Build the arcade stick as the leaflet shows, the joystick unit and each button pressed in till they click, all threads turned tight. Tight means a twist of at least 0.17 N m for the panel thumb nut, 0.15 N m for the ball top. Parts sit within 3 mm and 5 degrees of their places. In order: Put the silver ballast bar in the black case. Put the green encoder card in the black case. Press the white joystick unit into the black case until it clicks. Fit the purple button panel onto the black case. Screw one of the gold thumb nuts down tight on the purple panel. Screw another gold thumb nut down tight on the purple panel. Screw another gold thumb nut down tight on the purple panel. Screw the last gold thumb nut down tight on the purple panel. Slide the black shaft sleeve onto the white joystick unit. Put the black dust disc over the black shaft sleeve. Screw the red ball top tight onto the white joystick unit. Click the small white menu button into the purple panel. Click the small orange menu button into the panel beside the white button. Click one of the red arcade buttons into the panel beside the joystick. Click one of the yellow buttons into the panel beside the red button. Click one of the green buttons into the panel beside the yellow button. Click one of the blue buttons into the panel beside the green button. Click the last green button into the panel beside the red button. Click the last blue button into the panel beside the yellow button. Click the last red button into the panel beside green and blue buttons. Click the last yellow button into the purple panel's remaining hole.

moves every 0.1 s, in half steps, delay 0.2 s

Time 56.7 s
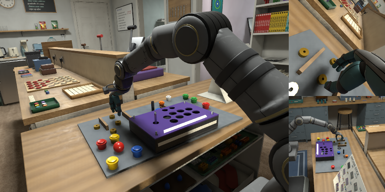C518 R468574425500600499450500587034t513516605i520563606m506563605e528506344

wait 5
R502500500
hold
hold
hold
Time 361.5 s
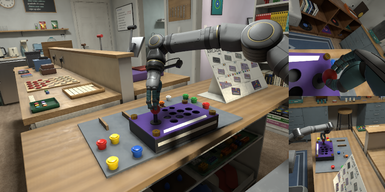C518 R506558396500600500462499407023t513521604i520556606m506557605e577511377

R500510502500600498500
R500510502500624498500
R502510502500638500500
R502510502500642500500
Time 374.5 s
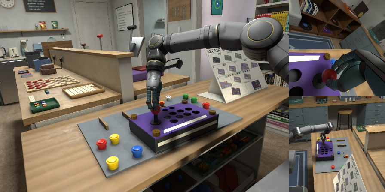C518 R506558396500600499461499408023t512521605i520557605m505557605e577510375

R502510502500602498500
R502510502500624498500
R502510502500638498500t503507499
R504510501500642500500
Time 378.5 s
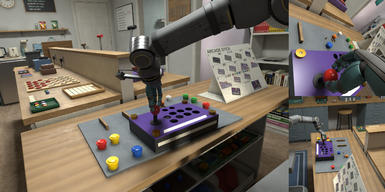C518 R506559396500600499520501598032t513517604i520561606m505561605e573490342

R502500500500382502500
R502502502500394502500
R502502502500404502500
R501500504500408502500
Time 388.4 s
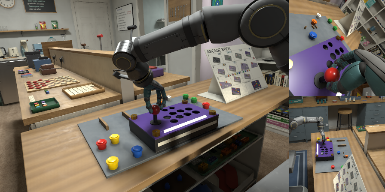C518 R506561396500600500578500563030t509517604i521559605m505560605e559501347

Rt502493500i499508500m500508500
Rt502495500i499506500m500505500
Rt502498500
hold
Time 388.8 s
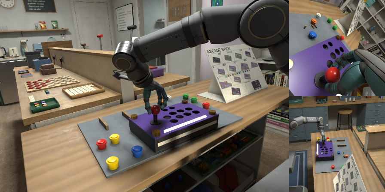C518 R506561396500600500578500562043t511512604i521566605m505567605e558501347

R502500502
R502498502
R502496502
R500494502
R500494502
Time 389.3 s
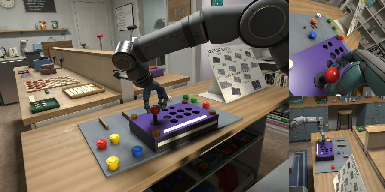C518 R506561396500600500578500562043t512511604i520567605m505567605e559501347

R500494502
R502494502
R502494502
hold
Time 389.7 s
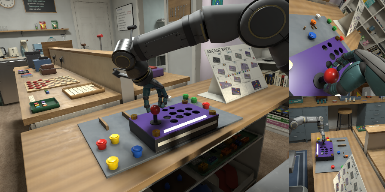C518 R506559396500600500578500562043t512511604i520567605m505567605e559501347

hold
hold
hold
R502488500t500506500i500494500m500494500
R502474500t500512500i500489500m500489500
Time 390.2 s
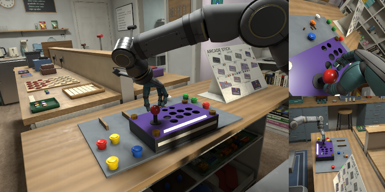C518 R506558396500600500578500562043t512511604i520567605m505567605e559501347

R502474500t500512500i500487500m500488500
Rt500511500i499489500m500488500
Rt500503500m500495500
Rt500503500m500496500
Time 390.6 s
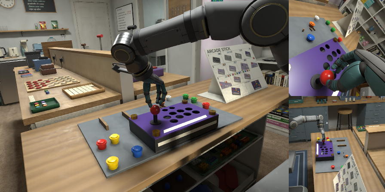C518 R506555396500600500578500562019t512523604i520554606m505555605e559500347

Rt500503500i500498500
Rt501500500
Rt501507498i500496498m500496498
Rt500502500i500500499m500499500
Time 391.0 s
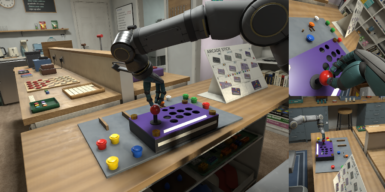C518 R506555396500600500578500562012t513526604i520551606m505551605e559500347

R502508502i500501500
R500514502
R500520502m500501500
R502522502
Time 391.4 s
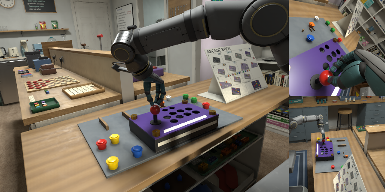C518 R506555396500600500578500562010t513528604i520551605m505550605e559500347

R502524500
R500528500
Rm500502502
hold
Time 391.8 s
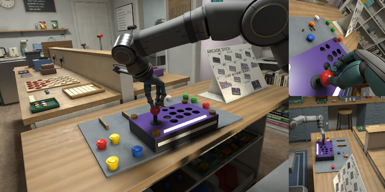C518 R507557396500600501578500562010t513527605i520551605m505550603e559500347

R498524500m500502503
hold
Rm501503504
Rt500502500
R498526500m501504505
R498528500
R496530501t499503499m500505505
hold
Rt499504499m500506505
Rm501507506
Rt500505499
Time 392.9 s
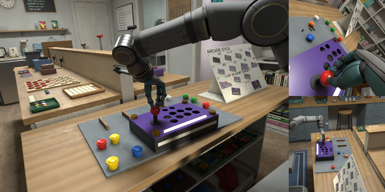C518 R507557396500600501578500562011t513526605i520551605m505548604e559501347

Rm501508506
R496526499t499502499i500503500m501512506
R496504499t499497499i500507500m500518506
R498476500498498500500t499500499i500502500m500515506
R502448512498490500500t499493500i500506500m500521505
R512426528500478500500t500489500i500509500m500510498
R528450562500462500500m500502496
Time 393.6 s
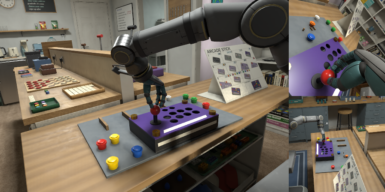C518 R506554396500600500577500563022t512525604i520555605m505564610e559500346

R541490597500446500500t501493500m500497496
R554524629500436500500
R563542646500430502500
R566550654500428502500m500499500
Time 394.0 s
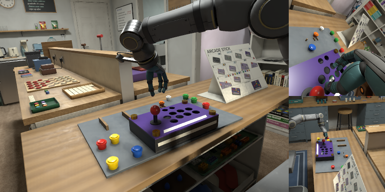C518 R511549409500600499560500580037t513515604i520564605m505566605e566496348

R567554656500426502500e554494546
R567556658502424502500e549506557
R567556658502424502500e549516569
R567556658502424502500
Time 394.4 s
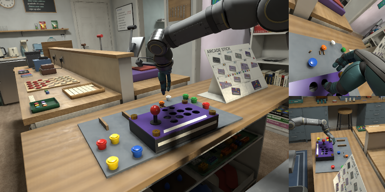C518 R521557433500600499524501597037t513515604i520564605m505565605e573495355

R567554658502424502500
R566554654502428502500
R563550646503432504500
R553548617503446504500
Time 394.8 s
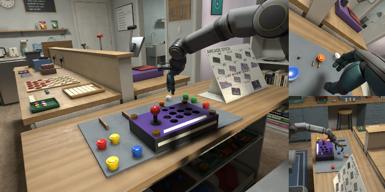C518 R531565457501600498483502599037t513515604i520564605m505565605e581501369

R539546583503460504500
R523534545
hold
R503510508
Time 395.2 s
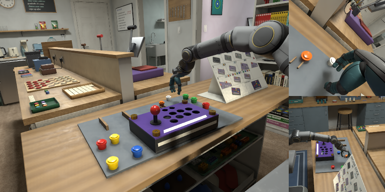C518 R537572472500600499459501591037t513515604i520564605m505565605e587513381

hold
hold
hold
B504500500
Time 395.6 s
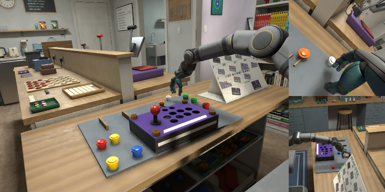C518 R538573473500600500458500591037t513515604i520564605m505565605e588515382

B517500500
B531500500
B539500500
B534500500
B520500500
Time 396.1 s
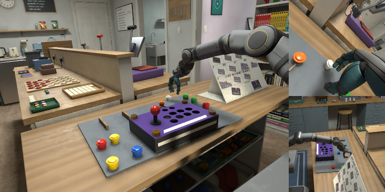C518 R533573480500600500458500591037t513515604i520564605m505565605e582515391

hold
hold
hold
hold
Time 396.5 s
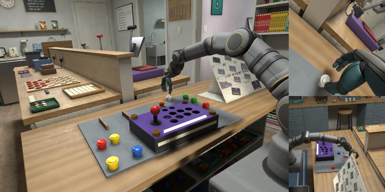C518 R529573487500600500458500591037t513515604i520564605m505565605e581513395

hold
hold
hold
R502524500
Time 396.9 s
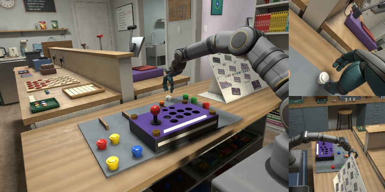C518 R529573487500600500458500591037t513515604i520564605m505565605e581514395

R500544502500498500500t500502500i500497500m500497500
R500558502t500508500i500492500m500492500
R500552500t500504500i500496500m500496500
R502538498t500505500
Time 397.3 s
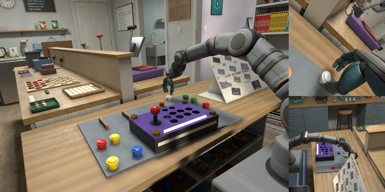C518 R529577487500600500458500591033t513517604i520562605m505562605e580515396

Rt500500501i500498500m500498500
Rt500503500i500495500m500495500
Rt500504500
Rt500501500i500497500m500497500
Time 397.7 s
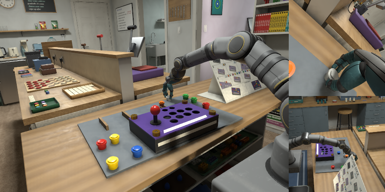C518 R529582487500600500457500590025t513520605i520558605m505558605e580517397

Rt500506499i500499499m500499499
Rt501511497i499497498m500497498
Rt501514497i499495499m500496498
Rt501512497i499495499m500495498
Ri499493499m500494498
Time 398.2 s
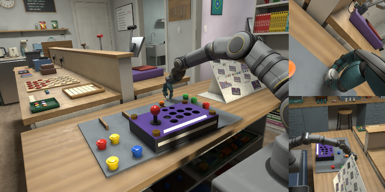C518 R529582487500600500457500590022t513522604i520557605m505557605e580517397

R504500497
hold
hold
R504500497
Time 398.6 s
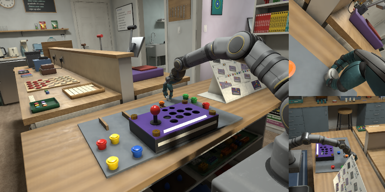C518 R529582487500600500457500590022t513522604i520556605m506557605e580517397

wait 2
R503476495
R502450490
R497432466
R492430434
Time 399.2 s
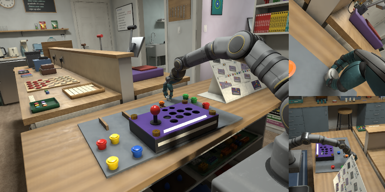C518 R529581487500600500457500590022t513522604i520556605m506557605e580515396

R484442399
R480456374
R478468356500498500500
R477474350
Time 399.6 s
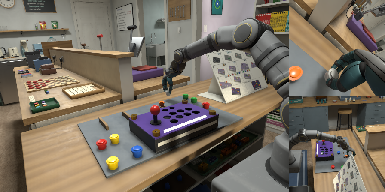C518 R527570477500600500457500590022t513522604i520556605m506557605e581502386

R476474346
R476474346
R476474346
R477476350
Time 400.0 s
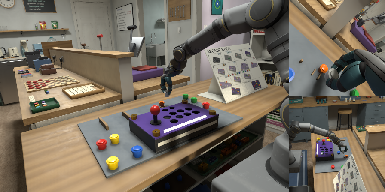C518 R523565454500600501457499590022t513522604i520556605m506557605e582490369

R479486364
R482496383498498498500
R487516417
R494530448
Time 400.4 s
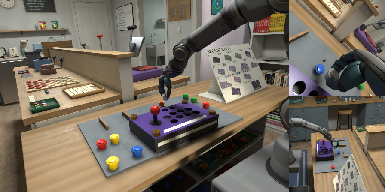C518 R519562431500600501457499590022t513522604i520556605m506557605e584484353

R498530474
hold
hold
hold
